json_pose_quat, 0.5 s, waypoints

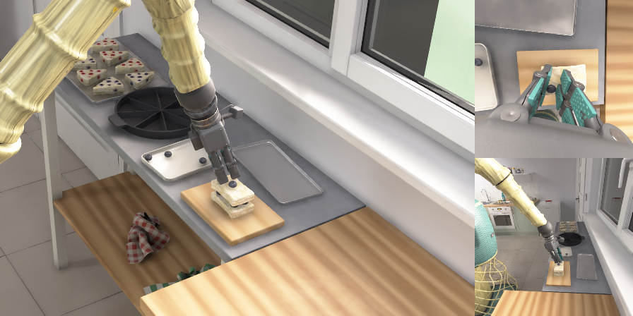R 704 -290 102, 30 -16 -94, -50 -87 -1, 19. Base. Camera -396 -1335 1105, 62 57 -54, 70 -71 5
{"arm": {"position": [0.704, -0.290, 0.102], "rotation": [0.041, 0.952, -0.253, 0.170], "gripper": 0.019}, "base": [0.000, 0.000, 0.000]}

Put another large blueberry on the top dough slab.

{"arm": {"position": [0.704, -0.290, 0.100], "rotation": [0.042, 0.951, -0.255, 0.170], "gripper": 0.018}}
